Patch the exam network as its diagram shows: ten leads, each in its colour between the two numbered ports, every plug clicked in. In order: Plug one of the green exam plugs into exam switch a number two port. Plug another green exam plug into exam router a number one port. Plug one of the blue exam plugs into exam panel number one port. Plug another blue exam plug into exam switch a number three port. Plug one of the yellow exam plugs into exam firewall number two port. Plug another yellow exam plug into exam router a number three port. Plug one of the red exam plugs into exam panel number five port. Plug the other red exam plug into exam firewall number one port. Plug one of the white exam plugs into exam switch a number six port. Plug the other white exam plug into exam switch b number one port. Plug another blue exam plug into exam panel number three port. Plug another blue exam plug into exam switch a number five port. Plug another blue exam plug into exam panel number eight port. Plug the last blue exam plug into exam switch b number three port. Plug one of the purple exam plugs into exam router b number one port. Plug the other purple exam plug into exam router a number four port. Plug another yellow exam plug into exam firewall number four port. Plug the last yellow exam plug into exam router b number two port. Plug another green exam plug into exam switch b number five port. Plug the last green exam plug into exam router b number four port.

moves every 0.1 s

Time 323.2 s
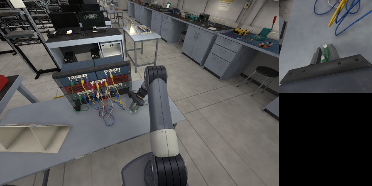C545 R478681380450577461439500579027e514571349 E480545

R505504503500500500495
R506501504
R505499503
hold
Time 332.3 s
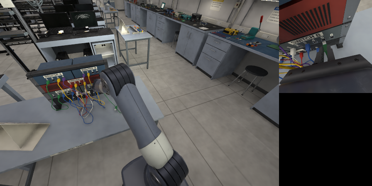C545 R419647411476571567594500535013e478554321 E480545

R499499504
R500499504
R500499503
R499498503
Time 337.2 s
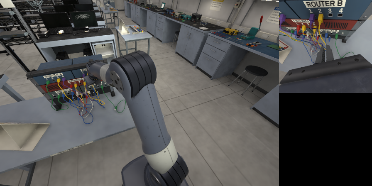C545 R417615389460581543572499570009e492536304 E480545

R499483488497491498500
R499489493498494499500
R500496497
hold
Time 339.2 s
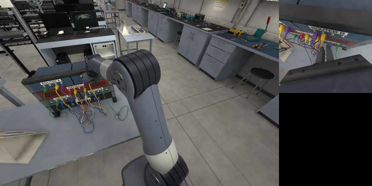C545 R417611385457583536565500576009e494534302 E480545

hold
hold
hold
hold
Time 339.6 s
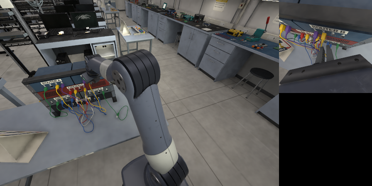C545 R417611386457583537565500576009e494535303 E480545

hold
R503501499500498500500
R504503499500495500500
R507506499500491501500
R510509499501487501500
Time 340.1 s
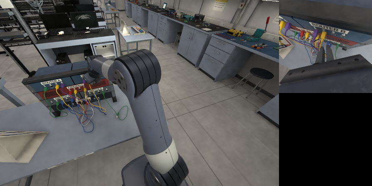C545 R418612385454583533559500581009e495535304 E480545

R513511498501484501500
R514512497500482501500
R514512498500481501500
R514512498501481501500
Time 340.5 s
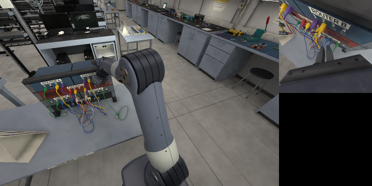C545 R423618385446582520536500593009e497536308 E480545

R514513497501481501500
R515514497500481500500
R515513497500481500500
R515513497500481501500
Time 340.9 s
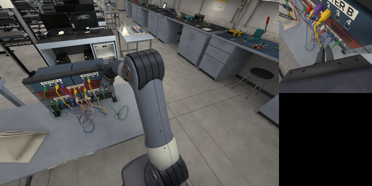C545 R429624384442581505508500600009e499538314 E480545

R515513497500482501500
R516514497500482501500
R515513497500481501500
R515514497500481501500
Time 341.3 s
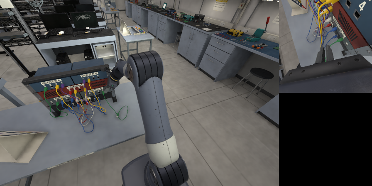C545 R435630383441580488480500598009e500543321 E480545

R515517496499481501500
R515520496499482501500
R514523497499482502500
R514525496499482503500
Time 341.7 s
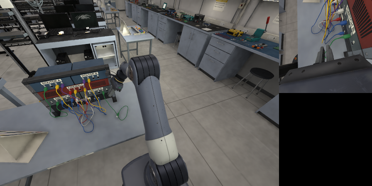C545 R441638381445578471454500589009e500550330 E480545

R514527496498482503500
R514527496498482502500
R514527496498482502500
R515527496498482502500
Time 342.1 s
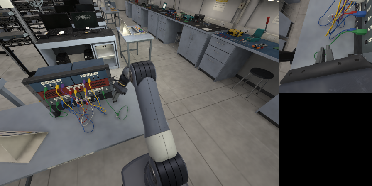C545 R447651380453575454431501572009e499561339 E480545

R515527496498483502500
R515527496498483502500
R514525497498484502500
R512521498498485501500
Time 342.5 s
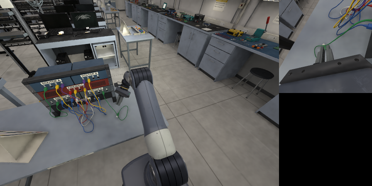C545 R454662379464572441415500552009e497573346 E480545

R508515498499489501500
R505509498499494501500
R503504499
R502501499500499500500
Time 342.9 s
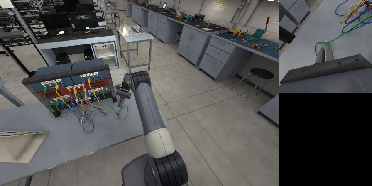C545 R456667378470570436410500543009e496579349 E480545

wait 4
R500499499
hold
R500499499
hold
hold
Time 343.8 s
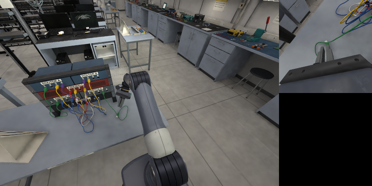C545 R456667378470570436409500542009e496579349 E480545

R499500498500498500517
R497502496500494500500
R493506493501490500500
R491509492501488500500
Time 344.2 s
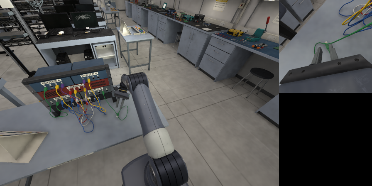C545 R454669376477571433405500532026e493581349 E480545

R493514493500490500500
R496517496500493500500
R499520498
R500519499
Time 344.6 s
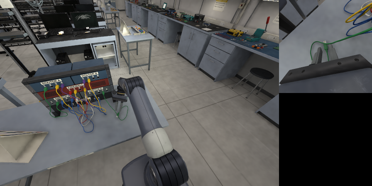C545 R452677375483571431403500524026e489587350 E480545

R501515500
R501510499
hold
hold
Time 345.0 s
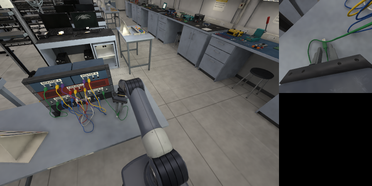C545 R452681375483571431403500524026e489591351 E480545

hold
R500500499
R500502499
R500503497
R500503496
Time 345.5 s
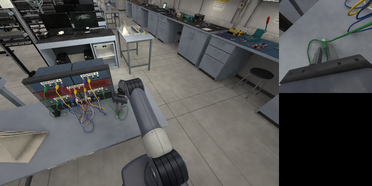C545 R452682374483571431403500524026e489591351 E480545

R500502495
R499501495
R499499494
R500499495
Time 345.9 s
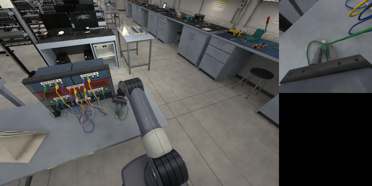C545 R451682372483571431403500524026e488590350 E480545

R500499496
hold
hold
R501500499500499500474
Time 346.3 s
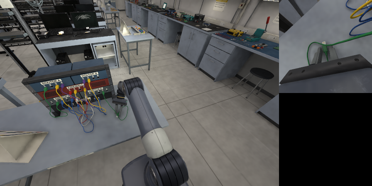C545 R451682371483571432403500524026e488589350 E480545

hold
hold
hold
hold
hold
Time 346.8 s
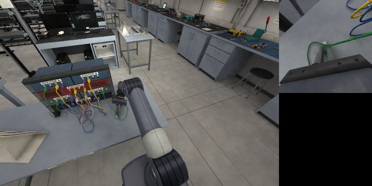C545 R451682371484571431403500523013e488589350 E480545

R501498502
R502497505
R503495509
R504492512500501500500
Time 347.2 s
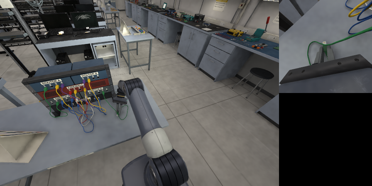C545 R452681374484571431403500523013e488590351 E480545

R503486511
R501480507500502500500
R498476501501505500500
R496475496501509499500
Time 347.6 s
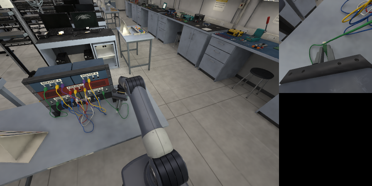C545 R451673377480571433404500529013e490587350 E480545

R493476493502513499500
R491477492502516499500
R490477491503518499500
R490478492503518499500
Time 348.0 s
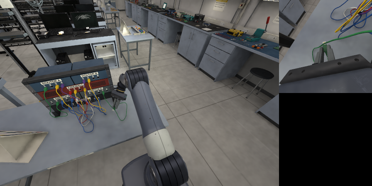C545 R447663373466574443414500552013e493572344 E480545

R490478492502518499500
R490477492502518499500
R491477491502517498500
R491478491502517498500
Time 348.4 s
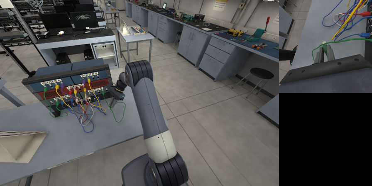C545 R443653370454577456431501573013e495558335 E480545

R491478492502518498500
R491478492502518498500
R492477492501518498500
R492477492501517498500
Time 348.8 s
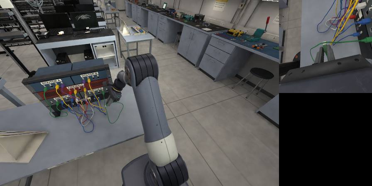C545 R439644367447580472454501589013e497546325 E480545

R492477492501517497500
R492478492501518497500
R492478492501518498500
R491478493501518498500
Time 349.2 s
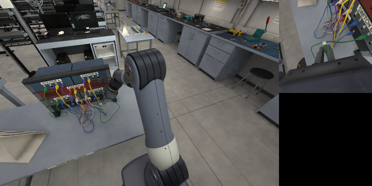C545 R435635364444582488479500598013e499537312 E480545

R490479496501518498500
R489480500500518499500
R488482503500518500500
R487483506500519500500
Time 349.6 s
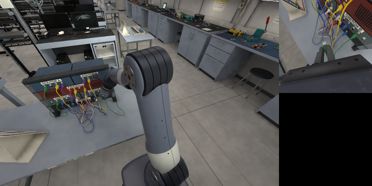C545 R429627364445583503507500600013e500533303 E480545

R487483507500519500500
R487483507500518500500
R487483506500518500500
R487483506500518500500
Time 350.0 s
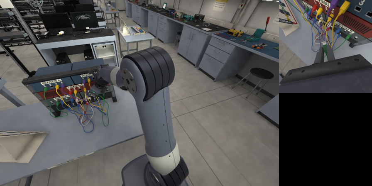C545 R423620367448584519534500594013e500531298 E480545

R489484507501518501500
R492485508501519501500
R497486508501519502500
R502488509502518503500
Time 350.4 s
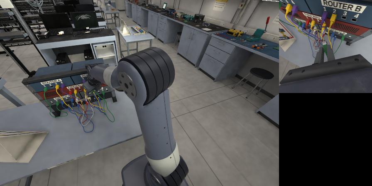C545 R420614371454582534559499581013e499530295 E480545

R507490509503518504500
R510491510503518504500
R512490511504518504500
R512490511504518504500
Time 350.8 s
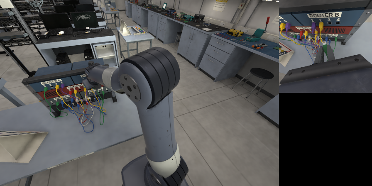C545 R424610376461577550578500562013e500529292 E480545

R512491510505518504500
R512492510505518503500
R511493512504516503500
R508496514503514502500
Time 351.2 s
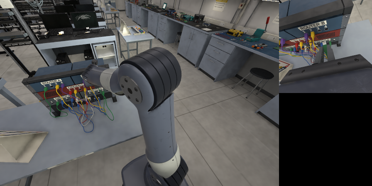C545 R428607381471572563591500541013e500528290 E480545

R503502517502510501500
R499506519502506501500
R497509519
R495509518
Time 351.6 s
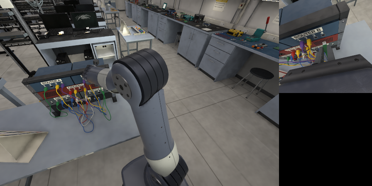C545 R427610389476571567594500534013e496531295 E480545

R496507514
R498504508
R500501503
hold
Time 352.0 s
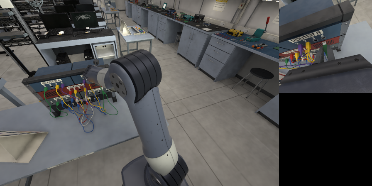C545 R426612392476570567594500534013e493533299 E480545

hold
hold
hold
R501499501
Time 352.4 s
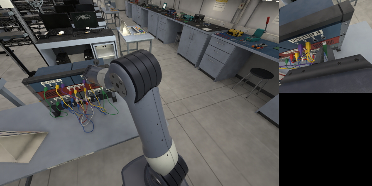C545 R426612392476571567594500534013e493533299 E480545

R500499502
R500500503
R500500504
R499499505
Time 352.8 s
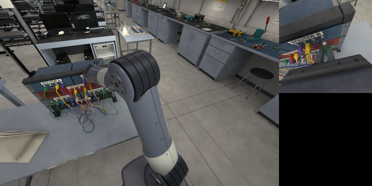C545 R425612394476571567594500534013e493534300 E480545

R499498505
R499499505
R500499504
R500499503
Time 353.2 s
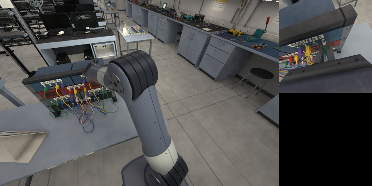C545 R425612396476571567594500534013e492534301 E480545

R500499503
R500499504
R499499505
R499499506
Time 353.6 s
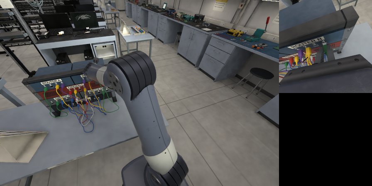C545 R424612398476571566594500534013e491535303 E480545

R499499506
R499499506
R499499507
R498499508
